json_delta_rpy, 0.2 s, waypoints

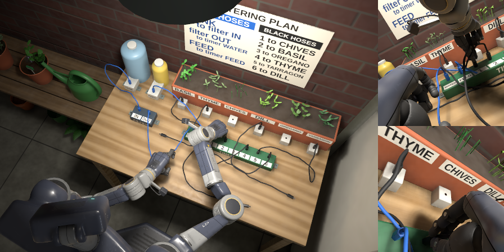R 675 -105 927, 5 -5 -100, 97 -22 6, 0, tips 15 38 125, 24 49 125, 6 48 125, -10 42 60, -22 40 54. L 453 -9 962, 44 -21 -88, -90 -12 -42, 24, tips 16 -19 106, 17 -73 107, 6 -44 75, -10 -40 66, -21 -40 59. Base. Camera 76 -327 2372, 36 22 -91, 48 -87 -2

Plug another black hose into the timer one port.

{"right": {"position": {"x": 0.5, "y": 0.6, "z": 0.2}, "rotation": {"roll": 0.2, "pitch": -0.4, "yaw": 0.0}, "grip": 0.13, "thumb": {"thumb_x": 0.5, "thumb_y": -7.5, "thumb_z": 0.0}, "index": {"index_x": 0.5, "index_y": 12.6, "index_z": 1.0}, "middle": {"middle_x": 0.6, "middle_y": 15.6, "middle_z": 0.9}, "ring": {"ring_x": 0.0, "ring_y": -2.0, "ring_z": 3.6}, "little": {"little_x": 0.5, "little_y": 0.0, "little_z": 2.4}}, "left": {"position": {"x": 0.3, "y": -0.6, "z": -0.3}, "rotation": {"roll": 0.0, "pitch": 0.0, "yaw": -0.5}, "grip": 0.21, "thumb": {"thumb_x": 0.6, "thumb_y": -3.2, "thumb_z": 0.0}, "index": {"index_x": -0.1, "index_y": 2.5, "index_z": 0.0}, "middle": {"middle_x": 0.0, "middle_y": 0.0, "middle_z": 0.1}, "ring": {"ring_x": 0.0, "ring_y": 0.0, "ring_z": 0.1}, "little": {"little_x": -0.6, "little_y": -0.1, "little_z": -0.1}}, "base": {"forward": 0.0, "left": -0.4, "turn_left": 0.0}}
